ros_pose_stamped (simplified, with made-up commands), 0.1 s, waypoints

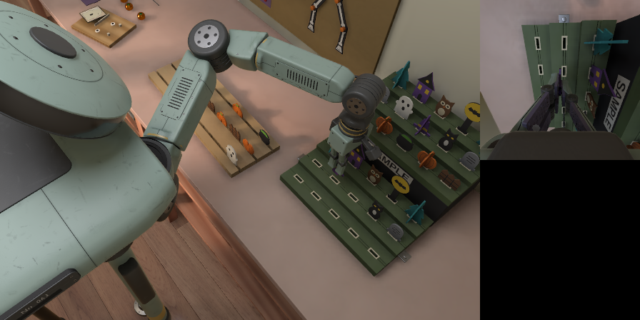R 648 -197 924, -1 0 -100, 100 -7 -1, 2. Base. Camera 73 -475 1800, 37 42 -83, 75 -66 1
pose: {position: {x: 0.6477, y: -0.1969, z: 0.9240}, orientation: {x: -0.732, y: -0.682, z: 0.002, w: 0.004}}
gripper: {position: 0.0024}
base: {forward: 0.0000, left: 0.0000, turn_left: 0.000}

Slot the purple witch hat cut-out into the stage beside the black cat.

pose: {position: {x: 0.6542, y: -0.2556, z: 0.9029}, orientation: {x: -0.741, y: -0.672, z: -0.002, w: 0.000}}
gripper: {position: 0.0005}
base: {forward: -0.0002, left: 0.0003, turn_left: 0.000}
